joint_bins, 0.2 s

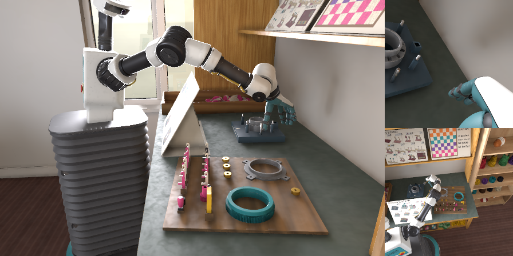R joints -38 127 69 -2 33 118, 593 -479 120, 0 0 -100, 97 26 0, 96, tips 15 -12 123, 21 103 125, 4 106 125, -13 107 121, -28 105 102. Torso joints 237. Base. Camera -60 -1308 477, 33 88 -34, 93 -36 -2

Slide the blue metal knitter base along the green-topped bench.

128 129 130 131 129 124 255 128 128 128 128 128 128 128 128 128 128 128 128 128 128 128 128 128 128 128
